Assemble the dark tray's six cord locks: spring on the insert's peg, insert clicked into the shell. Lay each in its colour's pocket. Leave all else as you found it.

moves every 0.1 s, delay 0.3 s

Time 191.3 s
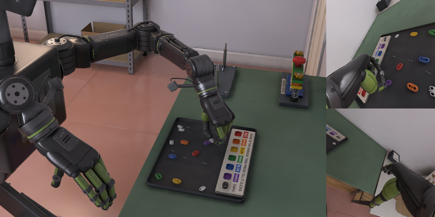C531 R461643421500600500594500466096t515488623i521606624m504606625r487607622l472604602e385627384 L535687526501600498439503579005t518468606i518440608m507455563r490457556l478458551e484641613

L494500509500467500500
L495501509500467500500
L495502509500467501500
L494503508500467501500
L494503508500467500500e512498483
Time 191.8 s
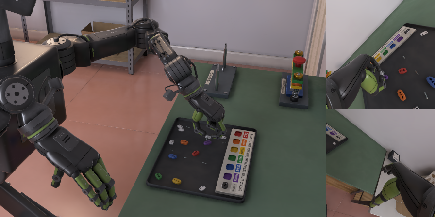C531 R461643421500600500594500466096t515488623i521606624m504606625r487607622l472604602e385627384 L533688531503600499405503530005t518468606i518440608m507455563r490457556l478458551e485640613

L494503509500467500500
L494504509500467500500
L495504508500471500500
L496503506500479501500
L497502503500487501500
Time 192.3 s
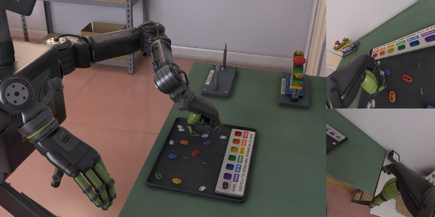C531 R461643421500600500594500466096t515488623i521606624m504606625r487607622l472604602e385627384 L530690536503600500407503464005t518468606i518440608m507455563r490457556l478458551e491640604

L499500502
hold
L500499501501500500500
hold
L499499500
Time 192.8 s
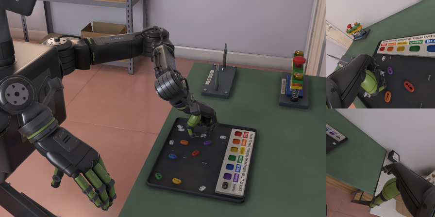C531 R461643421500600500594500466096t515488623i521606624m504606625r487607622l472604602e385627384 L529691537502600500414502450005t518468606i518440608m507455563r490457556l478458551e493642600

L499499500
hold
hold
L500502502499502500500
L500505503499503499500
L500506503500502499500
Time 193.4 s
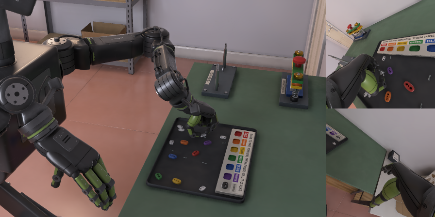C531 R461643421500600500594500466096t515488623i521606624m504606625r487607622l472604602e385627384 L529691537502600501414502450005t518468606i518440608m507455563r490457556l478458551e493642599

L500505501500501500500
L500504499
L500502499
L500500499
L500499499
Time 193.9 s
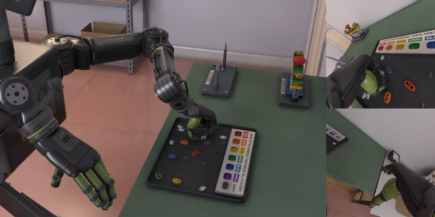C531 R461643421500600500594500466096t515488623i521606624m504606625r487607622l472604602e385627384 L529694538502600500412502452005t518468606i518440608m507455563r490457556l478458551e492643601

L500499499
L501498499
L501498499
L500498499
L500499499
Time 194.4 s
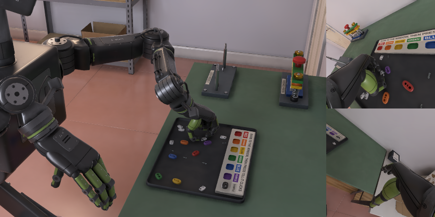C531 R461643421500600500594500466096t515488623i521606624m504606625r487607622l472604602e385627384 L530694537502600500412502452005t518468606i518440608m507455563r490457556l478458551e492643600

L500499498e501497499
L500499498e502495496
L501499498e501498498
L501499498
L501498498
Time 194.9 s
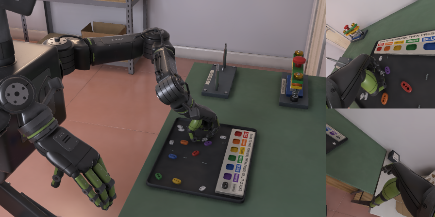C531 R461643421500600500594500466096t515488623i521606624m504606625r487607622l472604602e385627384 L530694536503600500412503452005t518468606i518440608m507455563r490457556l478458551e493642599

L500501498
L500499498
L500499499
L500499499
L500499499
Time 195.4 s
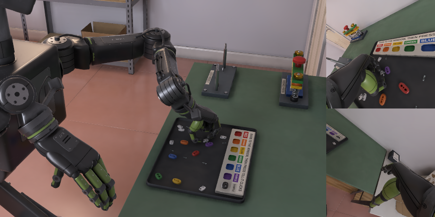C531 R461643421500600500594500466096t515488623i521606624m504606625r487607622l472604602e384626384 L531694535502600500412502452005t518468606i518440608m507455563r490457556l478458551e494642597

L501500499
L501500499
L500499499
L500499499
L500499499
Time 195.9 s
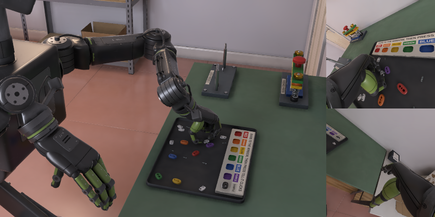C531 R461643421500600500594500466096t515488623i521606624m504606625r487607622l472604602e384626384 L531694534502600500412502452005t518468606i518440608m507455563r490457556l478458551e494642596

L500499498
L500499498
L500499499
hold
hold
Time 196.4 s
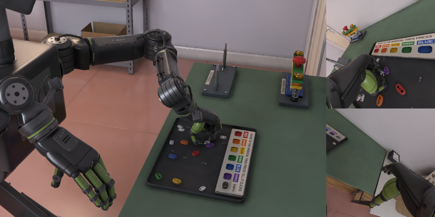C531 R461643421500600500594500466096t515488623i521606624m504606625r487607622l472604602e384626384 L532694533502600500412502452005t518468606i518440608m507455563r490457556l478458551e494643595

hold
hold
L501498502500505500500
L502497502500509500500
L502498501500507500500
L502499498
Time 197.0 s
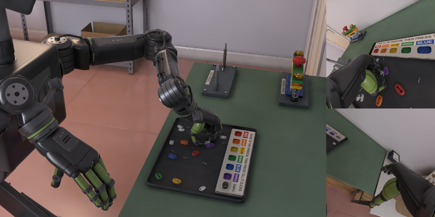C531 R461643420500600500594500466096t515488623i521606624m504606625r487607622l472604602e384626384 L532694533502600500411502455005t518468606i518440608m507455563r490457556l478458551e494642596

L501499497
L500499498
L500499499
hold
L500500499
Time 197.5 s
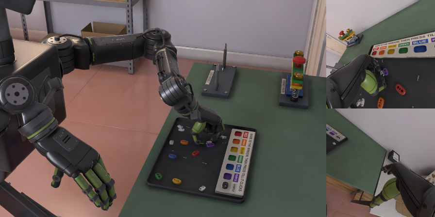C531 R461643420500600500594500466096t515488623i521606624m504606625r487607622l472604602e384626384 L533694532502600500408502460005t518468606i518440608m507455563r490457556l478458551e494642597

hold
L500500499
L500499499
L500499499
L500499499
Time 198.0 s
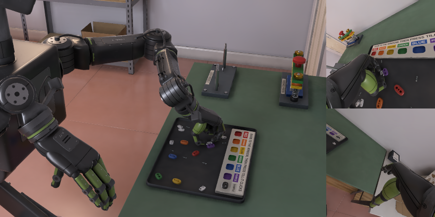C531 R461643421500600500594500466096t515488623i521606624m504606625r487607622l472604602e384626384 L533694531502600500408502460005t518468606i518440608m507455563r490457556l478458551e494642596

L500499499
L500499499
L500500499
L500500499
L500499499
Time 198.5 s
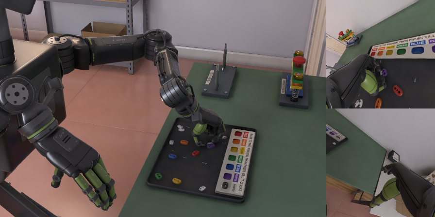C531 R461643421500600500594500466096t515488623i521606624m504606625r487607622l472604602e384626384 L534694530502600500408502460005t518468606i518440608m507455563r490457556l478458551e494642595

hold
hold
L499499500
hold
hold
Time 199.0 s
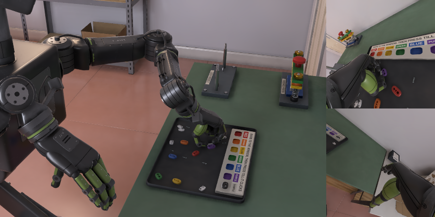C531 R461643420500600500594500466096t515488623i521606624m504606625r487607622l472604602e384626384 L534694529502600500408502460005t518468606i518440608m507455563r490457556l478458551e495643594

hold
Lt499498499i500503499
Lt500501500i500501500
Lt500502500i500498500
Lt501503501i500497500
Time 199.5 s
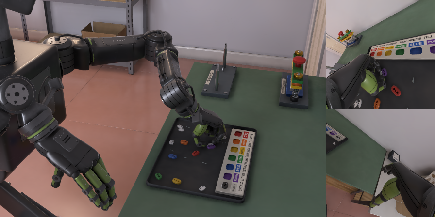C531 R461643421500600500594500466096t515488623i521606624m504606625r487607622l472604602e384626384 L534694529502600500408502460005t518468606i518440608m507455563r490457556l478458551e495643594

Lt500502500i499496500m500500502r500501501l500501501
Lm500501506r500501502
Li500499500m500502507r500502506l500501504
Lm500501507r500501504
Lm499500506r500501507l501501506
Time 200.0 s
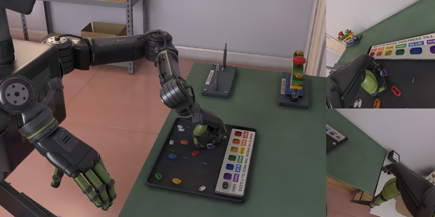C531 R461643421500600500594500466096t515488623i521606624m504606625r487607622l472604602e384626384 L534694529502600500408502460010t518471607i518436608m507456565r490458557l478459551e495643594

hold
Lr500501504l500500503
L500498501m500500501r500500502l500500502
L500497501
L499494501
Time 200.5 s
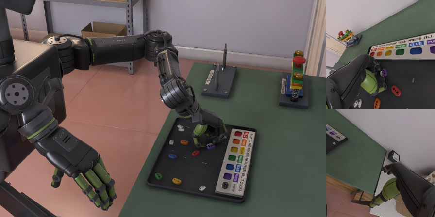C531 R461643421500600500594500466096t515488623i521606624m504606625r487607622l472604602e384626384 L534694529502600500408502460009t518471606i518436608m506457574r490460565l478461558e495643594

L499492501
L499492500500503499500t499504500i499496500
L500495500500509499500
L500497500500517500500
L499498500500525500500
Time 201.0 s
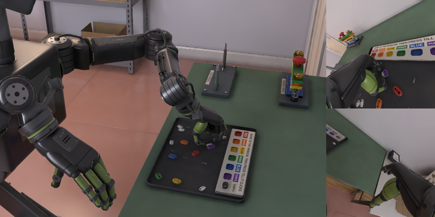C531 R461643420500600500594500466096t515488623i521606624m504606625r487607622l472604602e384626384 L534691529503600500408503462010t517471606i518435608m506457574r490459566l478461559e495642595

L499498500500530500500e488495525
L499498500500532500500
L500498500500532500500
L500497500500531500500
L500499501500531500500
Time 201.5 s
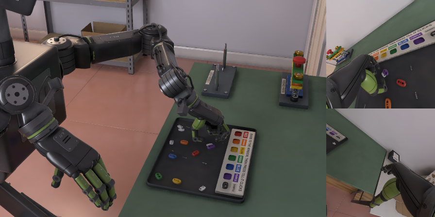C531 R461643421500600500594500466096t515488623i521606624m504606625r487607622l472604602e385627384 L534691529503600500400503507015t517474606i517432608m506457574r490459566l478461559e489640606

L500499500499532500500
L500500500499532500500
L500500500500531499500e495497507
L501501500500531499500
L501501500500532500500
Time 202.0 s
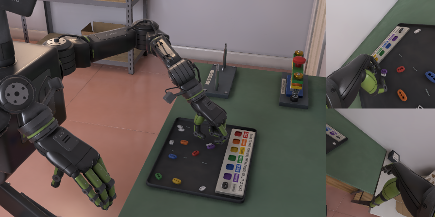C531 R461643421500600500594500466096t515488623i521606624m504606625r487607622l472604602e385627384 L534690528502600498421503562015t517474606i517432608m506457574r490459566l478461559e483641615

L500501500500528500500
L499500499500521499500
L499500499500513499500
L499500500500506500500
hold
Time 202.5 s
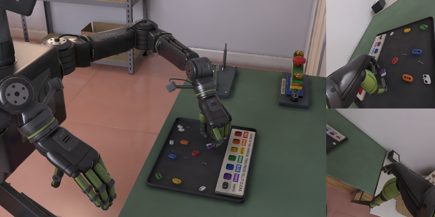C531 R461643421500600500594500466096t515488623i521606624m504606625r487607622l472604602e385627384 L534691528501600496462504592015t517474606i517432608m506457574r490459566l478461559e484641614

hold
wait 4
L500500497500497500500
L500502494500495500500
L499504495
L499505499
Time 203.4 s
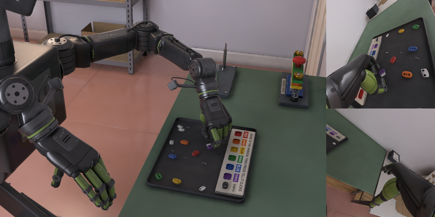C531 R461643421500600500594500466096t515488623i521606624m504606625r487607622l472604602e385627384 L534691528501600496466504594015t517474606i517432608m506457574r490459566l478461559e484642613

L499504500
L500502500
hold
hold
hold
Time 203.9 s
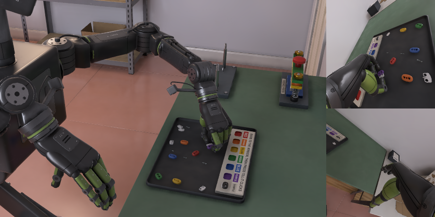C531 R461643421500600500594500466096t515488623i521606624m504606625r487607622l472604602e385627384 L534694526501600497463504593015t517474606i517432608m506457574r490459566l478461559e485643613

L499499501t501495500i501505500
hold
Li501505500
Lt500498500i500506500
Lt500502499i500502499
Lt500499498i500504497m500500498r500500498l501500499
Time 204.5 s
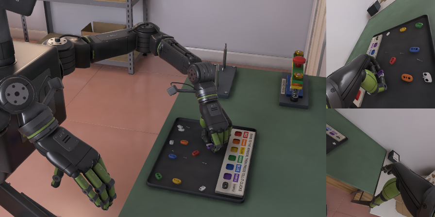C531 R461643421500600500594500466096t515488623i521606624m504606625r487607622l472604602e385627384 L534694526501600496463504593009t517471607i518436608m506457574r490459566l478461559e485643613

Lt501497498i501503497m500500497r500500497l501500497
Lt501495499i501504499m500500497
Lt500496499i501504499m500500497r500500497
Li501505499m500500497r500500497l501500498
Lt500496499m500500497l501499498
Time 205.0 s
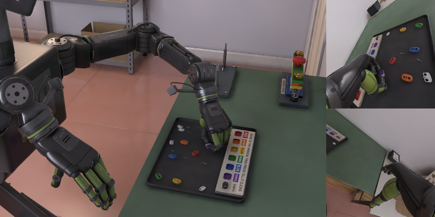C531 R461643421500600500594500466096t515488623i521606624m504606625r487607622l472604602e385627384 L534694526501600497463504593007t518470606i518439607m506457571r490459563l479461557e485643613

Li500505499m500500497r500500497l500499498
Lm500500497l500500498
Lm500500497r500499497l500500498
Lt500497498i501505498m500500497l500499498
Lm500499498r500499498l500499498
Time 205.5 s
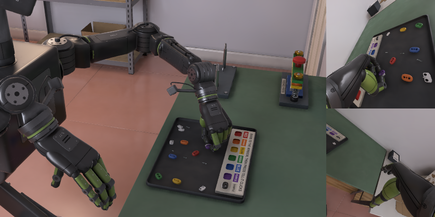C531 R461643421500600500594500466096t515488623i521606624m504606625r487607622l472604602e385627384 L534694526501600496463504593005t518469607i518440608m506457567r490460560l479460554e485643613

Lt500497498m500499498r499499498
Lm500499499l500499499
Li501504498m500499499r499499499
Lr500499499
hold
hold
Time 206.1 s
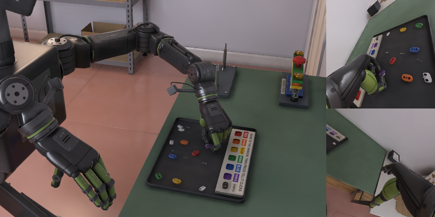C531 R461643421500600500594500466096t515488623i521606624m504606625r487607622l472604602e385627384 L534694526501600496463504593005t518468606i518440608m506455563r490458556l478458551e485643613

Lr500499500
hold
hold
hold
hold
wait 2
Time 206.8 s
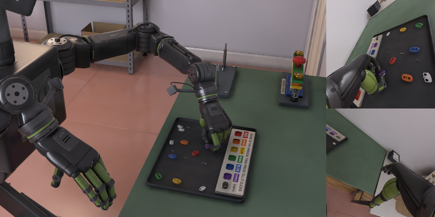C531 R461643421500600500594500466096t515488623i521606624m504606625r487607622l472604602e385627384 L534694526501600496463504593005t518468606i519440608m506455563r490457556l478458551e485643613

hold
hold
hold
hold
hold
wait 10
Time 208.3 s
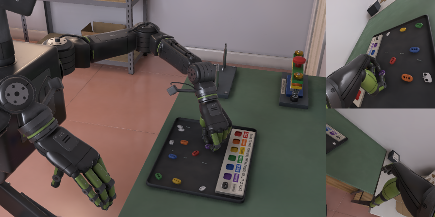C531 R461643421500600500594500466096t515488623i521606624m504606625r487607622l472604602e385627384 L534694526501600496463504593005t518467606i519440608m506455563r490457556l478458551e485643613

hold
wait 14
Lt500498498
hold
hold
hold
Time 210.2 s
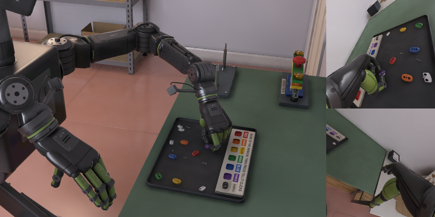C531 R461643421500600500594500466096t515488623i521606624m504606625r487607622l472604602e385627384 L534694526501600496463504593005t518467606i519440608m506455563r490457556l478458551e485643613

hold
hold
hold
hold
hold
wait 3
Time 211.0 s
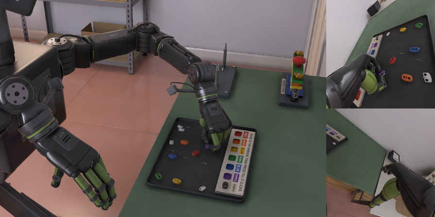C531 R461643421500600500594500466096t515488623i521606624m504606625r487607622l472604602e385627384 L534694526501600496463504593005t518467606i519440608m506455563r490457556l478458551e485643613

hold
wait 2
Lt500497498i501505498
Li500505499
hold
hold
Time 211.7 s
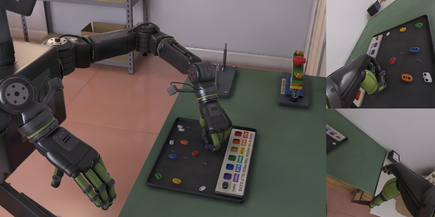C531 R461643421500600500594500466096t515488623i521606624m504606625r487607622l472604602e385627384 L534694526501600496463504593004t518467606i519441607m506455563r490457556l478458551e485643613

Lt500498499i501503499
Lt500500499i501500500
Lt500502500i500498500
Lt500505500i500496499
Lt499509501i498491499m500501502r500501502l500501501
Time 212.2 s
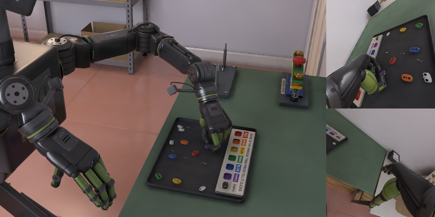C531 R461643421500600500594500466096t515488623i521606624m504606625r487607622l472604602e385627384 L534694526501600496463504593003t518467606i519441608m506455563r490457556l478458551e485643613

Lt499507501m500501506r500502503l500502503
Lt499503500m500502507r500503504l501502506
Lm500501507r500501506l500501504
Lm500500506r500500504
Lr500500502l500500502
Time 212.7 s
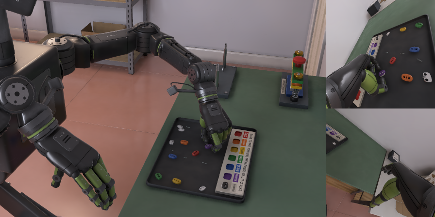C531 R461643421500600500594500466096t515488623i521606624m504606625r487607622l472604602e385627384 L534694526501600497463504593016t517475606i517432607m506456568r490459559l478460554e485643613

Lr500500502
Lm500500501r500501503
Lr500500502l501500502
L498499500500499500500t500499500i500501500r500500502l501501502
L496497500t500496499i500504499m500500499r500500499l501500500
L496497500500498500500t500499500i500501500m500500501r500500501l500500501
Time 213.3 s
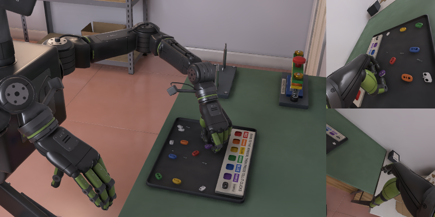C531 R461643421500600500594500466096t515488623i521606624m504606625r487607622l472604602e385627384 L534694526501600497463504593016t517475606i517431607m506456574r490460565l478460558e485643613

L498499500t500496499i500504499m500500499r500500499l500500499
L499501500t500501500i500500501m500500501r500500501l500500501
L499501500t500497499i500504499m500500498r500500499l500500499
Lt500501500i500501500m500500501r500500501l500500501
Lt501496500i501504499m500500499r500500498l500500499
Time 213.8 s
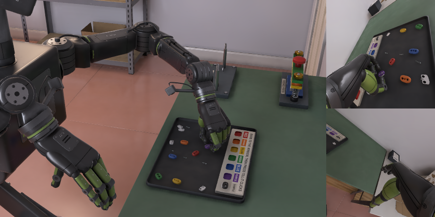C531 R461643421500600500594500466096t515488623i521606624m504606625r487607622l472604602e385627384 L533694526501600497460504592011t517472605i517434607m506457574r490460565l479461559e484642613

Lt500501501i500499501m500500501r500500501l500500501
Lt500501501
hold
Lt500496501i500504501
Li500505500
Lt500496500i500505500
Lt500497500i501506500
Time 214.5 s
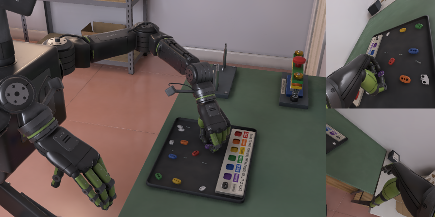C531 R461643421500600500594500466096t515488623i521606624m504606625r487607622l472604602e385627384 L533694526501600497460504592010t517471606i518435608m506457574r490460566l478461560e484642613

Lt500502499i500501499
Lt500500498i500503498m500500498r500500498l501500498
Lt500499498i500502498m500500497r500500497l501500497
Lt500497499i500503499m500500497
Lm500500497r500500497l500500497
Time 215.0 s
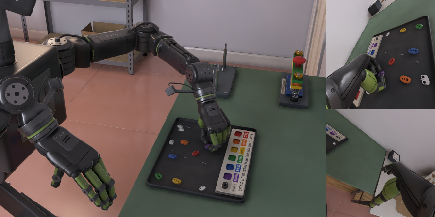C531 R461643421500600500594500466096t515488623i521606624m504606625r487607622l472604602e385627384 L533694526501600497460504592005t517468607i518440608m506457574r490460566l478461560e484642613

Lm500500497r500500497
Lm500500497r500500497l500500498
Lm500500497r500499498l500499498
Lm500499498r500499498
hold
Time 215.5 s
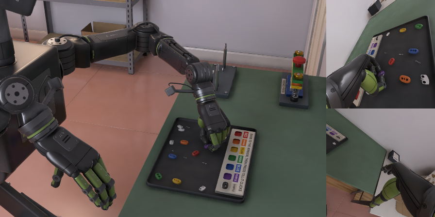C531 R461643421500600500594500466096t515488623i521606624m504606625r487607622l472604602e385627384 L533694526501600497461504592004t517467606i518441608m506457569r490460562l479461555e484642613

Lr499499499
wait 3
L499498500
L499496500
L500490500
L500486499500499500500t500499499
L499488497500497500500
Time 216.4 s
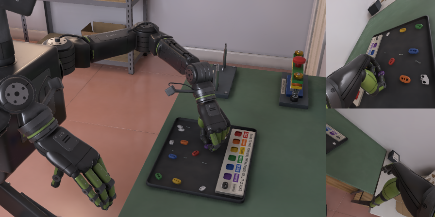C531 R461643421500600500594500466096t515488623i521606624m504606625r487607622l472604602e385627384 L533694526501600497461503592004t517467606i518440608m506456566r490459559l478460554e484642613

L499494497
L500498498500499500500i501503498
hold
hold
hold
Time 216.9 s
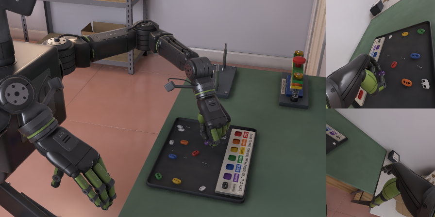C531 R461643421500600500594500466096t515488623i521606624m504606625r487607622l472604602e385627384 L533689525501600497458503591004t518467606i518440608m506456566r490459559l478460554e485641613

Li500503499
hold
L499498498500498500500
L499496493500494500500
L498493484500488500500
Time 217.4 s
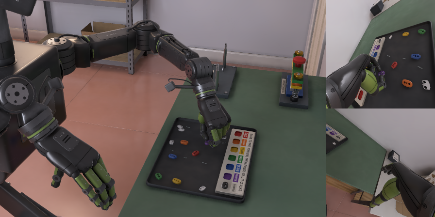C531 R461643421500600500594500466096t515488623i521606624m504606625r487607622l472604602e385627384 L533690525501600497458503591004t518467606i518441608m506456566r490459559l478460554e485641613

L497490473500479500500
L497491465500472500500
L498494462500469500500
L498499461500469500500
L498505461500468500500e521498448
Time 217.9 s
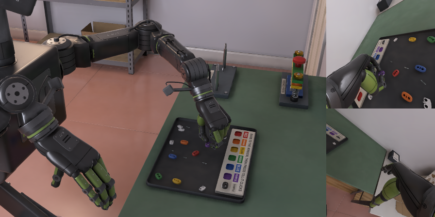C531 R461643421500600500594500466096t515488623i521606624m504606625r487607622l472604602e385627384 L533687516501600497438503578004t518467606i518441608m506456566r490459559l478460554e490638605

L498508466500472499500e516498451
L498507475499479499500
L498505485499486500500
hold
L499500500
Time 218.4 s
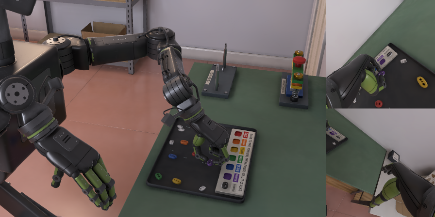C531 R461643420499600500594501466096t515488623i521606624m504606625r487607622l472604602e385627384 L532689496502600499405503532004t518467606i518441608m506456566r490459559l478460554e499638581

L500499502500500500500
hold
hold
hold
hold
